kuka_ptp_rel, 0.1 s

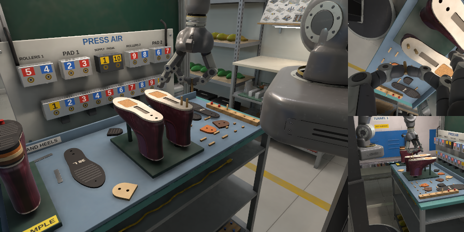R joints 39 8 25 136 -15 38 -33, 419 -90 264, 6 0 -100, 97 23 6, 1, tips 0 -14 157, 30 97 176, 0 10 159, -30 97 176. Torso joints 850. Base. Camera 108 547 479, 47 -78 -42, -86 -51 -2

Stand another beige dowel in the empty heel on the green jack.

PTP_REL {A1 -0.91, A2 0.58, A3 2.38, A4 -1.28, A5 -0.58, A6 1.29, A7 -5.40}
GRIP(0.0)
